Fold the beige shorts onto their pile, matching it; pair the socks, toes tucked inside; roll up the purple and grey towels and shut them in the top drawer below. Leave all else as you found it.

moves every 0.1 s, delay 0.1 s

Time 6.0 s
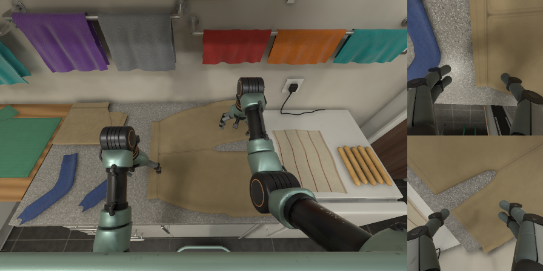C553 R536653377493599510410490542083t500446646i512546647m488546647e547610293 L446657329500600507600500502083t500554646i512454647m488454647e448629251 E500554

R503493507504518503500t500508500i500488500m500488500 L500492512503500500500t500492500i500511500m500511500
R502493507504518504500t500509500i500490500m500490500 L500492512503500500500t500491500i500510500m500510500
R502493507504518504500t500509500i500495500m500495500 L500492513503500500500t500491500i500505500m500505500
R503494507504518504500t500509500i500497500m500497500 L500492512504500500500t500491500i500504500m500504500
R503493508504519503500i500499500m500499500 L500492513504500500500t500490500
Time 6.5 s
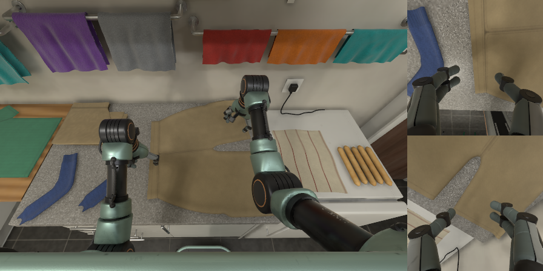C553 R537650381492598519430480568058t500459646i512534647m488534647e548611292 L445653336500599513600500502059t500541646i512465647m488465647e448629256 E500554

R503493507504518503500t500507499i500492499m500492499 L500492512503500500500t500494499i500507499m500507499
R502493508504518504500t500503500i500499500m500499500 L500492512503500500500i500501500m500501500
R502494508503519504500t500507499i500496499m500496499 L500492513504500500500t500498500
R502494508504518504500t500502500i500503500m500503500 L500493513503500500500t500499500
R502494507504518503500 L500493514503500500500
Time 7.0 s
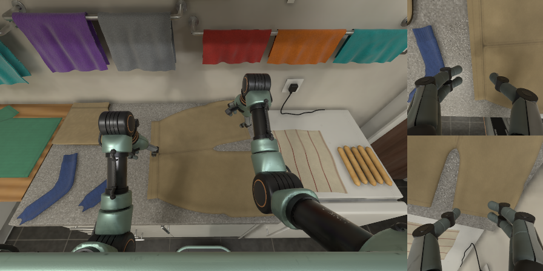C553 R538647386493596527454473585046t500467645i512530646m488530646e548611293 L445650343500598518600500502050t500535646i512468647m488468647e447628261 E500554

R502494507504519503500 L500493513504500500500
R502493508504519504500t500499500 L500493513504500500500
R502494508504518504500 L500493514503500500500
R502495508504518504500 L500493514503500500500
R502495508504518504500 L500493514503500500500
